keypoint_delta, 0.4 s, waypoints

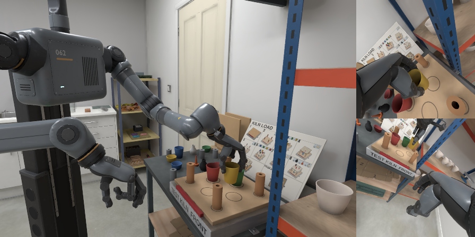R -146 324 480, 0 100 0, 99 0 16, 50, tips 17 13 124, 27 80 125, 6 80 125, -13 40 67. L 192 329 678, -1 100 0, -95 -1 -31, 45, tips 17 -14 123, 26 -75 125, 6 -76 125, -13 -42 57. Base. Camera 498, 0 21 98, 100 0 0

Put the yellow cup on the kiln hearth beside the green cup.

R500500500504499502495499500t500500500i500500500m500500500r500500499 L510538487514500505487500491t501491499i500503500m500505499r500501500
